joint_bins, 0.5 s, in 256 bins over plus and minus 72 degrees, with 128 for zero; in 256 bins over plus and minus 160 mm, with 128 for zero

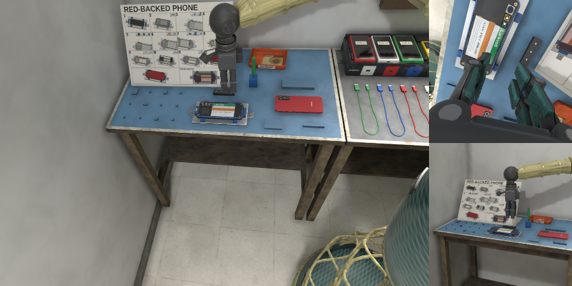R joints 95 34 80 95 93 83 18, 787 -91 930, 1 0 -100, 68 -73 1, 41. Torso joints 641. Base. Camera 271 425 1585, 46 -37 -81, -72 -69 -9

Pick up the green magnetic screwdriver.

133 143 131 130 132 135 95 82 125 128 128 128
